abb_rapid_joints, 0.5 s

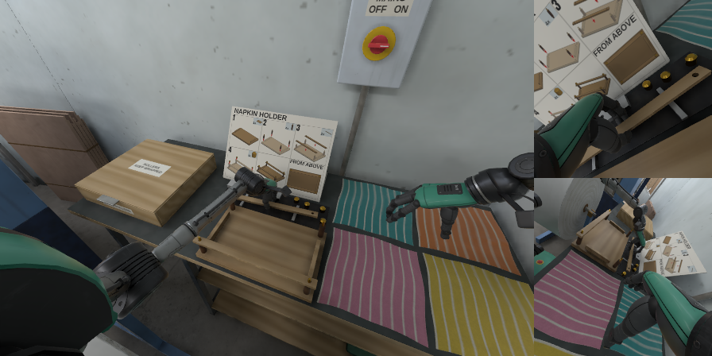R joints 48 32 -30 76 78 -89 -63, 533 -180 169, 1 0 -100, 9 100 0, 96, tips 15 -12 123, 21 106 124, 4 106 125, -13 107 122, -28 104 102. L joints 29 24 -25 77 19 -57 20, 595 234 26, 1 -1 -100, -100 -1 -1, 16, tips 15 -32 124, 23 -63 125, 6 -62 125, -10 -40 57, -21 -40 52. Torso joints 336. Base. Head 22 38. Camera 99 32 602, 70 30 -65, 37 -93 -2
T_ROB_R: MoveAbsJ [47.9,31.5,-30.2,75.5,78.4,-89.1,-63.2], vmax, fine, tool0;
T_ROB_R: g_MoveTo 96.0;
T_ROB_R: Set_thumb [15.0,-12.1,123.0];
T_ROB_R: Set_index [21.1,105.7,124.2];
T_ROB_R: Set_middle [4.0,106.4,125.3];
T_ROB_R: Set_ring [-12.5,106.7,121.6];
T_ROB_R: Set_little [-28.1,104.4,102.2];
T_ROB_L: MoveAbsJ [29.0,23.8,-24.9,76.7,19.2,-57.4,20.4], vmax, fine, tool0;
T_ROB_L: g_MoveTo 15.6;
T_ROB_L: Set_thumb [14.7,-32.0,123.7];
T_ROB_L: Set_index [23.0,-62.9,124.9];
T_ROB_L: Set_middle [5.8,-62.2,124.9];
T_ROB_L: Set_ring [-9.6,-40.3,57.4];
T_ROB_L: Set_little [-21.3,-40.2,52.2];
Set_torso [335.5];
Set_base [0.0,0.0,0.0];
Set_head [22.0,38.0];

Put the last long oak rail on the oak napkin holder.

T_ROB_R: MoveAbsJ [47.9,31.5,-30.2,75.5,78.3,-89.1,-63.2], vmax, fine, tool0;
T_ROB_R: Set_thumb [14.9,-12.0,123.1];
T_ROB_R: Set_index [21.1,105.6,124.3];
T_ROB_R: Set_middle [3.9,106.3,125.3];
T_ROB_R: Set_ring [-12.6,106.7,121.6];
T_ROB_L: MoveAbsJ [29.8,25.9,-25.0,82.4,20.7,-62.7,21.8], vmax, fine, tool0;
T_ROB_L: g_MoveTo 0.8;
T_ROB_L: Set_thumb [16.8,-52.8,116.1];
T_ROB_L: Set_index [21.7,-52.4,121.3];
T_ROB_L: Set_middle [5.3,-52.5,120.5];
T_ROB_L: Set_ring [-10.0,-42.1,56.1];
T_ROB_L: Set_little [-21.6,-41.9,50.5];
Set_base [0.0,-0.2,0.0];
Set_head [22.2,37.8];
